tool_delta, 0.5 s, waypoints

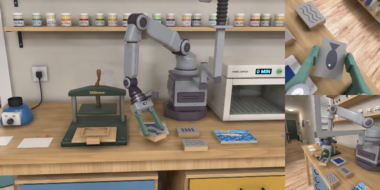R 43 430 982, 43 77 -47, -75 0 -67, 63. Camera 491, 0 28 96, 100 0 0

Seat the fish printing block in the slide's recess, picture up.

R495550456462500546488
